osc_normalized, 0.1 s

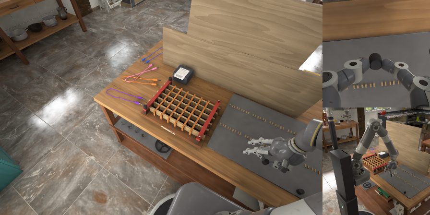R 442 -122 148, 1 5 -100, 21 98 5, 17, tips 0 -23 176, 30 95 176, 0 18 178, -30 97 175. Base. Camera 4 192 872, 52 29 -81, 48 -88 0

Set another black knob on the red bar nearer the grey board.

[0.000, 0.143, 0.001, 0.000, 0.002, 0.067, 0.97, 0.000, 0.000, 0.000, 0.000, 0.000, 0.000, 0.000, 0.000, 0.000, 0.000, -0.011, 0.005, 0.000, 0.000, 0.000]
